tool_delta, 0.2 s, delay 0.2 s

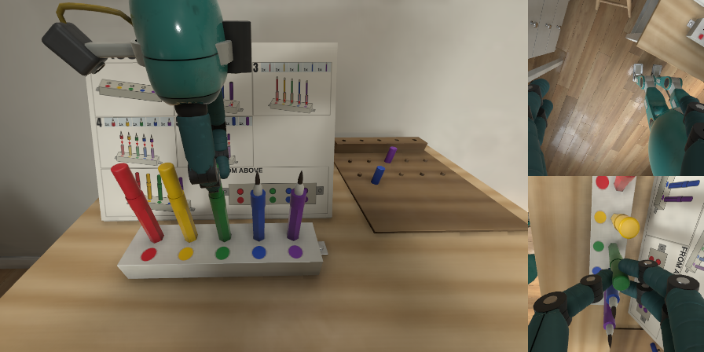R -57 125 172, -2 100 7, -18 -8 98, 3, tips 0 -10 145, 12 11 145, -12 9 145. L -410 -140 -46, 1 100 0, 91 -1 41, 126, tips 0 75 145, 12 -74 147, -12 -74 147. Base. Head -24 37. Camera 278, 0 60 80, 100 0 0

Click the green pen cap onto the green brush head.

R499500496500500500497t500513494i500489496m500488495 L501500500 B500500500
